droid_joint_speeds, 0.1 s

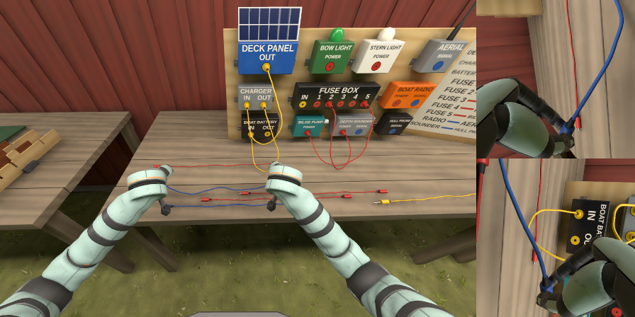R joints 36 17 -28 112 23 -115 30, 537 -164 104, 30 -62 -72, 90 44 0, 1, tips 13 29 104, 14 49 106, 5 37 54. L joints 30 35 -23 120 34 -111 33, 521 272 104, 26 64 -72, -92 39 1, 1, tips 12 -29 104, 13 -49 106, 6 -37 53. Torso joints 232. Base. Head 0 36. Camera 153 0 560, 72 0 -70, 0 -100 0

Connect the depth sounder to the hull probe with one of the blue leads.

[-0.18, 0.34, 0.36, 0.62, 0.68, 0.02, -0.51, 1.00, 0.000, 0.000, 0.000, 0.000, 0.000, 0.000, 0.000, 0.000, 0.000, 0.13, -0.27, -0.10, 0.43, 0.28, -0.33, -0.14, 1.00, 0.000, -0.023, -0.010, 0.003, 0.020, -0.010, 0.000, 0.000, 0.000, 0.000, 0.000, 0.000, 0.00, 0.00, 0.00]
